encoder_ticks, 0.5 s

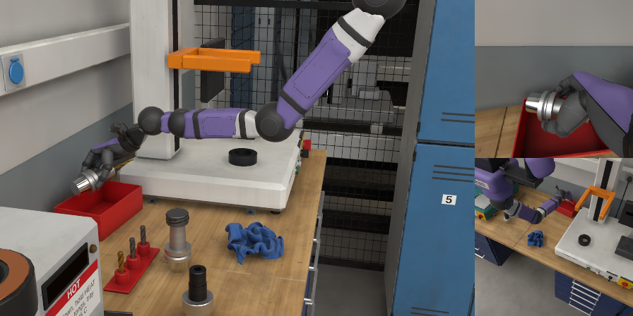R joints -83 29 62 -14 -43 48, -7 697 134, -48 26 -84, 49 87 0, 54, tips 12 13 123, 21 82 123, 3 82 124, -12 75 120, -28 77 107. Torso joints 472. Base. Camera -1194 22 662, 92 21 -33, 23 -97 2
1102,2379,2755,1889,1555,2590,54,12,13,123,21,82,123,3,82,124,-12,75,120,-28,77,107,472,0,0,2048

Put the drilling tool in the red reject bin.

1096,2389,2744,1895,1555,2599,39,21,60,103,20,50,117,5,62,119,-12,75,120,-28,75,107,472,0,0,2048
